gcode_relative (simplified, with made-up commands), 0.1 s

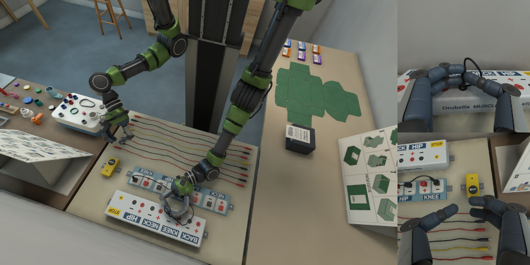R 405 -261 127, 58 1 -81, 1 -100 -1, 17, tips 0 -18 129, 12 16 131, -12 17 131. L 594 37 72, 99 -10 2, -10 -99 -3, 0, tips 0 8 126, 12 -8 131, -12 -9 131. Base. Camera 664 124 810, -52 -10 -85, -28 96 6

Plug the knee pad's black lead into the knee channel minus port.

T1 G91 G1 X0.0 Y0.0 Z0.0 A0.0 B0.0 C0.0 S17.0
T2 G91 G1 X1.4 Y-0.9 Z1.2
